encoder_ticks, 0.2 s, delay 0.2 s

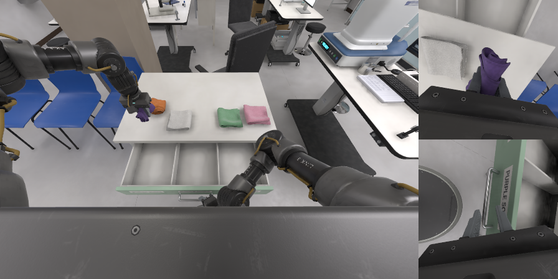R joints 53 -1 -131 124 -34 -89 60, 213 28 754, 43 44 -79, 75 32 58, 33. L joints 101 35 -117 89 -67 5 -35, 587 311 926, 9 0 -100, -1 100 0, 24. Torso joints 753. Base. Camera 120 0 1435, 53 0 -85, 0 -100 0
2654,2042,562,3464,1661,1032,2732,33,3194,2451,721,3065,1291,2103,1644,24,753,0,0,2048

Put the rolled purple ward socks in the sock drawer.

2657,2119,684,3516,1528,1187,2599,40,3195,2450,721,3067,1290,2103,1646,20,753,0,0,2048
